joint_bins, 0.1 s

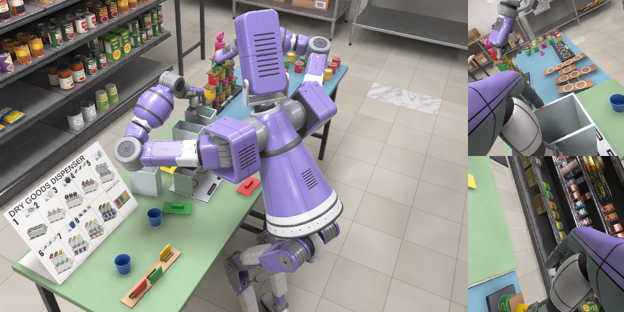R joints 150 60 -110 100 97 -52 -22, 587 -241 310, 31 -22 -92, 57 82 0, 38, tips 15 10 125, 15 83 126, 6 44 74, -10 40 66. L joints 106 49 -52 127 99 -74 14, 389 46 311, -11 -15 -98, -43 90 -9, 35, tips 15 -12 125, 15 -79 125, 7 -45 63, -10 -42 56. Torso joints 387. Base. Camera -728 929 1248, 56 -54 -63, -68 -74 3

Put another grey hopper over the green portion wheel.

128 128 128 128 128 128 128 102 128 128 128 128 128 128 128 128 128 128 128 128 128 128 128 128 128 128 128 53 128 128 128 128 128 128 128 128 128 128 128 128 128 128 128 128
